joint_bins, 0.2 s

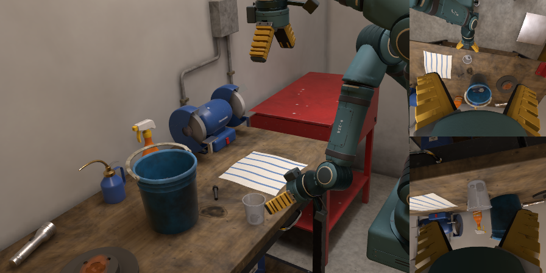R joints -60 57 -1 117 -102 54 149, 424 194 107, 81 -1 -59, 0 100 0, 87. L joints 4 -3 18 81 -19 106 9, 387 259 536, 0 0 -100, 0 100 0, 87. Torso joints 161. Camera -59 1040 758, 60 -69 -41, -78 -61 -11

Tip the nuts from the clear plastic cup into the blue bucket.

129 129 128 127 127 128 128 254 128 128 128 128 128 128 128 254 128
